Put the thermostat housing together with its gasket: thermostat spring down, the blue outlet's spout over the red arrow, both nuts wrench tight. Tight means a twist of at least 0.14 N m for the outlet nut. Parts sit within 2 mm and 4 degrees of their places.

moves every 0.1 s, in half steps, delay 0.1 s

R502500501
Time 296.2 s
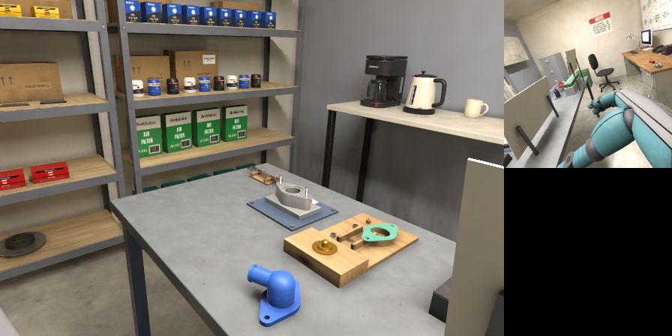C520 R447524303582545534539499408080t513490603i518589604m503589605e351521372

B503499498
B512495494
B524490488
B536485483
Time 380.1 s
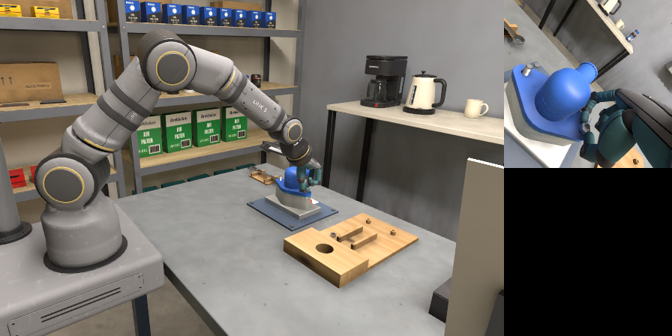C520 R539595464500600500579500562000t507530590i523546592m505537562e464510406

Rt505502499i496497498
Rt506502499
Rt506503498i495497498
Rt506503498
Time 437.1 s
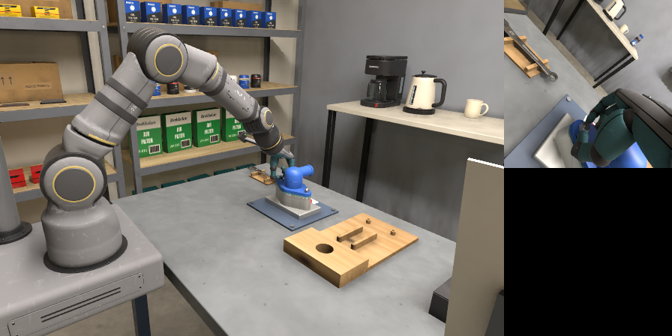C520 R523595485499600500579500561005t515526590i515552592m506536562e457509418

Rt499497500i500495500
Rt500499499i500499499
Rt500502499i500498498m500500498
Rm500500497
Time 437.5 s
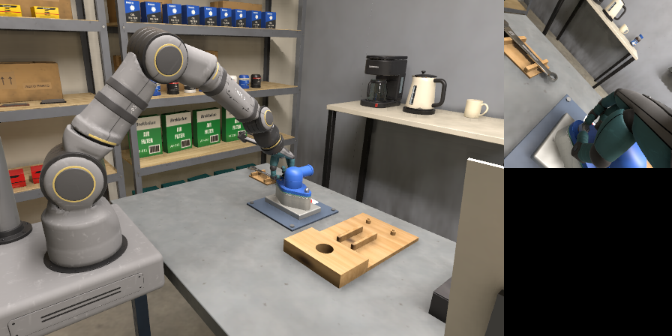C520 R523595485499600500579500561004t514526590i515549591m506536561e457509418

Rt500503500i500497499
Rt500502499m500500497
hold
Rt500501500
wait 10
Rt500502499i500499499m500500501
Rt500498500i500504500m500500502
Ri501505500m500500503
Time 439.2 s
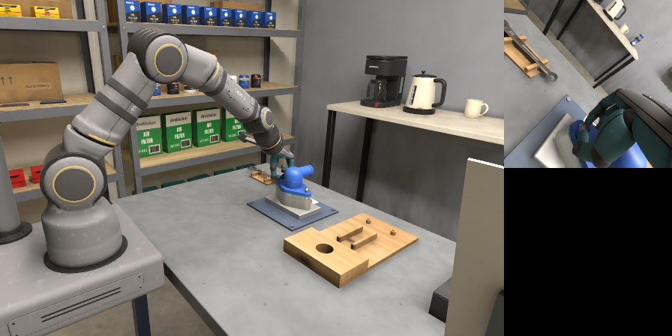C520 R523595485499600500579501561004t514526590i515549592m506536558e457509418

Rt497498500i504503500
Rt493499500i507500500m500500502
Rt490501500i508497500m500500502
Rt492502500i505496500
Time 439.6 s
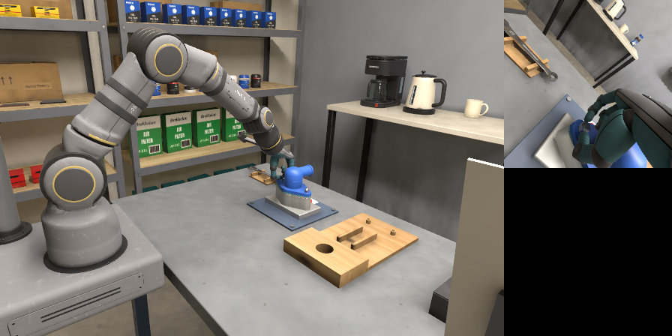C520 R523595485499600500579500561007t510524590i521553592m506536561e457509417

Rt497504500i501495500
Rt502506499i498494499m500501501
Rt505507499i497494498
Rt505504499i497495498
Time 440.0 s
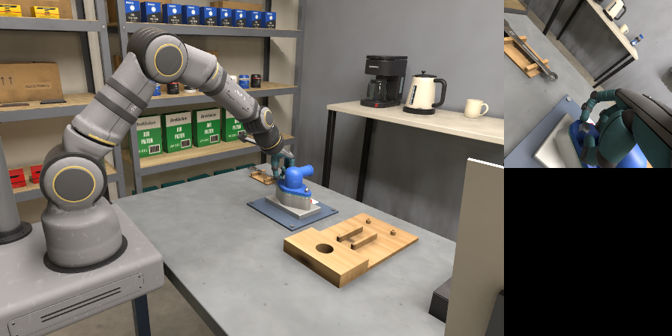C520 R523595485499600500579500561001t505528590i523548592m506537562e457509417

Rm500500501
Rt504502499i496497498
Rt505501499
Rt506501499i496497498
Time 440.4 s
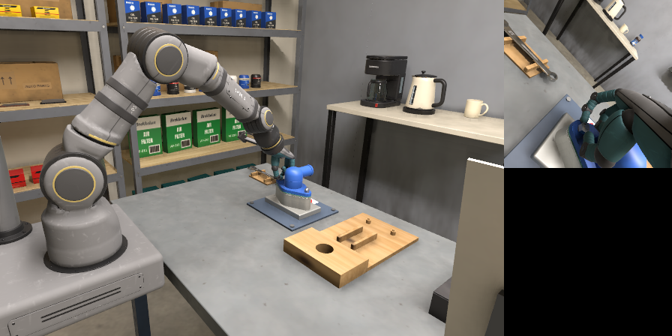C520 R523595485499600500580500561000t507530590i521548592m506537563e457509417

Rt506501499i496497498
Rt506502499
Rt506503499
hold
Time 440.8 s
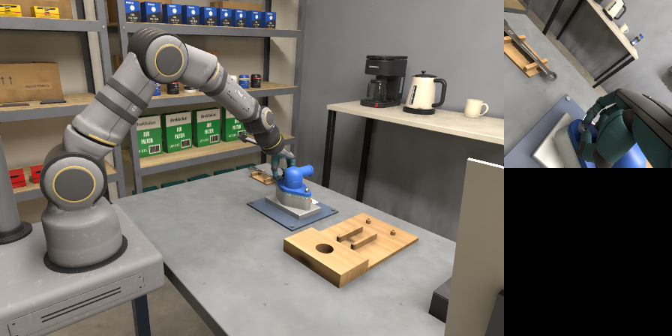C520 R523595484499600500580501561002t512528590i516548592m506537563e457509417

Rt503498500i499501500
Rt503497500i499504500
Rt502496500i499505500
Rt499498500i502503500
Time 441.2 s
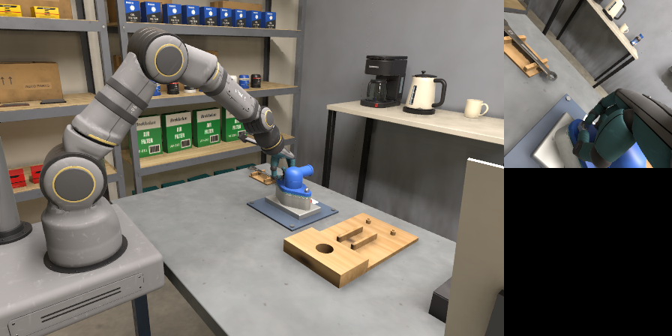C520 R523595484499600500580501561006t515525590i515551592m506537563e457509417

Rt494499500i506501500
Rt490501500i508498500
Rt490502500i507497500
Rt495503500i504496500
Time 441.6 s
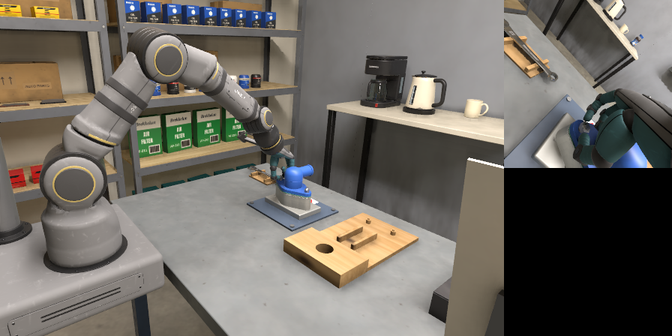C520 R523595485499600500579500561007t508524590i522552592m506537563e457509418

Rt500505500i500494499
Rt504507499i497493498
Rt505506499i496494498
Rt504503499
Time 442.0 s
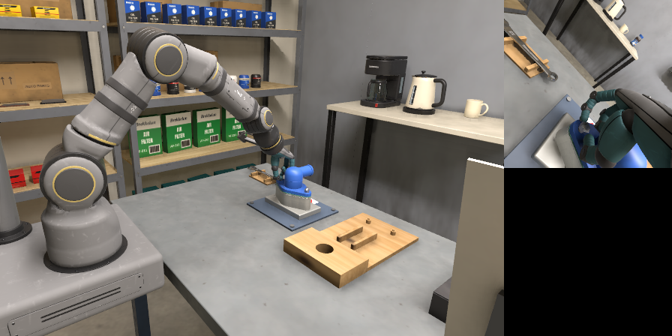C520 R523595485499600500579500561000t506529590i523547591m506537563e457509418

hold
Rt504502499i497497498
Rt505501499i496498498
Rt506501499i496498498
